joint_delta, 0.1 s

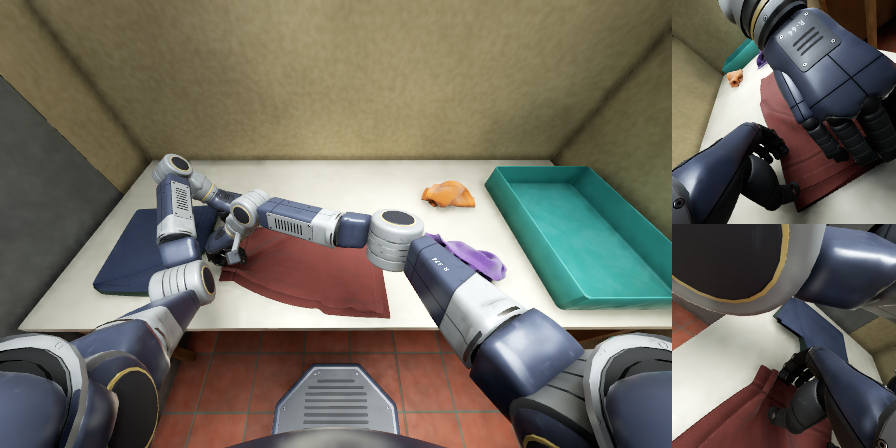R joints -26 70 -76 43 83 -51 -29, 424 293 50, 0 -1 -100, -1 100 -1, 42, tips 15 18 124, 21 76 125, 4 76 125, -13 76 122, -28 78 109. L joints 23 52 -2 47 39 -110 -101, 547 294 47, -1 0 -100, -1 100 0, 42, tips 15 -18 124, 21 -76 125, 4 -76 125, -13 -76 122, -28 -78 109. Torso joints 566. Base. Head 0 52. Camera 110 2 620, 62 0 -79, 0 -100 0

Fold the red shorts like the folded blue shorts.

R502500500502500498500501t500500500i500500500m500500500r500500500l500500500 L499497500505500499502501t500500500i500500500m500500500r500500500l500500500 B500500500
